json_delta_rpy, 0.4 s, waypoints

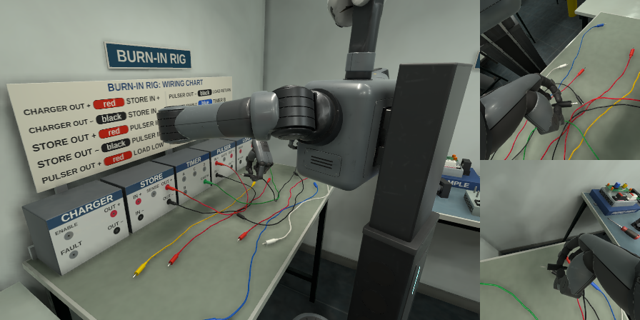R 454 -337 130, 37 13 -92, -42 -86 -29, 0, tips 16 34 107, 25 56 108, 6 45 63, -13 42 57. L 349 76 139, 37 20 -91, 93 -12 35, 0, tips 16 -42 107, 25 -62 108, 6 -45 64, -13 -42 57. Base. Camera -243 677 495, 69 -64 -33, -68 -73 0

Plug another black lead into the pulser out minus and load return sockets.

{"right": {"position": {"x": 68.1, "y": 9.6, "z": -27.7}, "rotation": {"roll": 6.1, "pitch": -1.0, "yaw": 9.8}, "thumb": {"thumb_x": 3.0, "thumb_y": 8.0, "thumb_z": -2.5}, "index": {"index_x": -0.5, "index_y": -8.0, "index_z": -4.3}, "middle": {"middle_x": 0.0, "middle_y": 0.0, "middle_z": -0.1}, "ring": {"ring_x": 0.0, "ring_y": 1.0, "ring_z": -1.0}}, "left": {"position": {"x": 84.1, "y": -97.5, "z": -7.8}, "rotation": {"roll": -3.4, "pitch": -7.2, "yaw": -20.3}, "thumb": {"thumb_x": 4.8, "thumb_y": -13.8, "thumb_z": -8.4}, "index": {"index_x": -0.9, "index_y": 13.4, "index_z": -7.4}, "middle": {"middle_x": 0.0, "middle_y": 0.4, "middle_z": 0.0}, "ring": {"ring_x": 0.2, "ring_y": 0.4, "ring_z": 0.2}}}
